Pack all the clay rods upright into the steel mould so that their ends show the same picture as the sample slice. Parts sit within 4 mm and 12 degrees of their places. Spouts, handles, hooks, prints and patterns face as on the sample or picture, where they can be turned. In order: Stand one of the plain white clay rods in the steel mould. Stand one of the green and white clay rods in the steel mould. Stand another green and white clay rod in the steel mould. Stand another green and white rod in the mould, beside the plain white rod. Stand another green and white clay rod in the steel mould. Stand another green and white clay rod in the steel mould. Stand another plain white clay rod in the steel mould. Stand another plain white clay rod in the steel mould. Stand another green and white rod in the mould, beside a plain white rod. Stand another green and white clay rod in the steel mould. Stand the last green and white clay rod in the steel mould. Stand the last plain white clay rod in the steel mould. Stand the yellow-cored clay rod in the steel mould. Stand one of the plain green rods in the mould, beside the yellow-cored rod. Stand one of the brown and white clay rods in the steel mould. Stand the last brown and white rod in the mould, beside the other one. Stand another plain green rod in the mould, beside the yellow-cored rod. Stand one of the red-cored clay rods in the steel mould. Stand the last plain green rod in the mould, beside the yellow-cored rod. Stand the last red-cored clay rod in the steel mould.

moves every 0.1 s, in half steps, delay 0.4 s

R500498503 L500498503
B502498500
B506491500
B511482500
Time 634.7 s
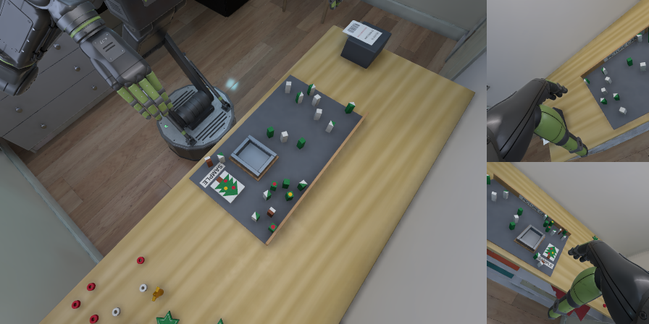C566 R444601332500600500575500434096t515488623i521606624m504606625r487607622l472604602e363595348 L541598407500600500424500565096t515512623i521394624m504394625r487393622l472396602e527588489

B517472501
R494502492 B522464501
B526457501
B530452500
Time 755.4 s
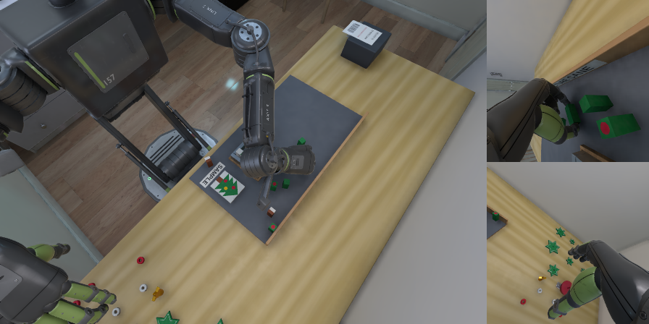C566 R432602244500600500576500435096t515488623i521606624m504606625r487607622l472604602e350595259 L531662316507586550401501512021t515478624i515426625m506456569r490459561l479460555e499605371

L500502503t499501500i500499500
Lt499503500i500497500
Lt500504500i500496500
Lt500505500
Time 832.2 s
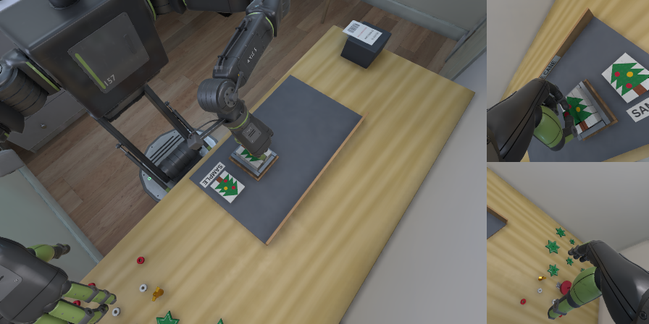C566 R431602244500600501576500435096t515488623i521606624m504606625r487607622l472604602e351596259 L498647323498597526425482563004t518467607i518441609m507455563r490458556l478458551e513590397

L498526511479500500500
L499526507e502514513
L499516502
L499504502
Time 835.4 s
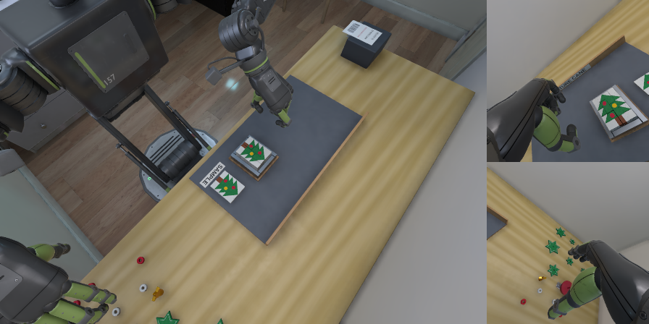C566 R432602244500600500576500435096t515488623i521606624m504606625r487607622l472604602e350595259 L511631335501600501425500566027t516483607i516424608m506457574r490460566l479461560e516586425

hold
hold
hold
hold
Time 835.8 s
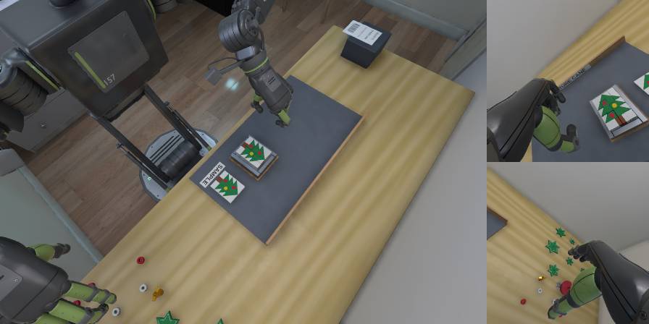C566 R432602244500600500576500435096t515488623i521606624m504606625r487607622l472604602e350595259 L511632335501600501425500566027t516483607i516424608m506457574r490460566l479461560e516586425

hold
hold
hold
hold
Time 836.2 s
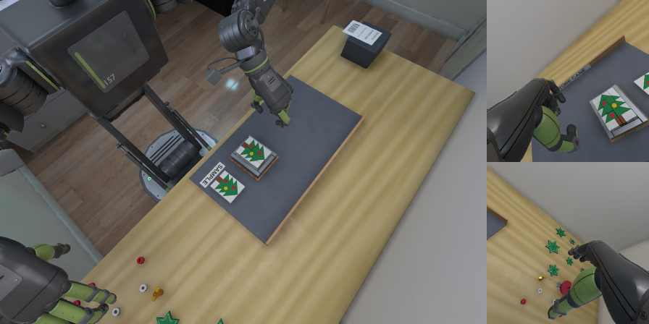C566 R432602244500600500576500435096t515488623i521606624m504606625r487607622l472604602e350595259 L511632335501600501425500566027t516483607i516424608m506457574r490460566l479461560e516586425

done
